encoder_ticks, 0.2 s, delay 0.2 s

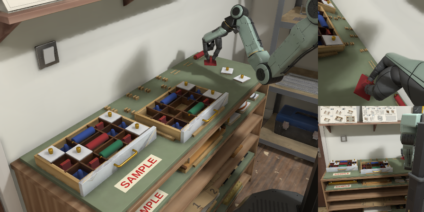R joints 55 27 105 32 -107 -42, 491 -382 129, 0 -1 -100, 100 7 0, 1, tips 19 41 148, 22 67 150, 8 54 76, -13 51 68. Torso joints 635. Base. Camera 392 1222 777, 20 -84 -51, -97 -23 -1
2669,2359,3244,2415,826,1569,1,19,41,148,22,67,150,8,54,76,-13,51,68,635,0,0,2048

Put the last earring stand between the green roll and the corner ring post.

2555,2254,3423,2330,824,1735,0,21,48,146,23,60,148,8,54,75,-13,51,67,635,0,0,2048
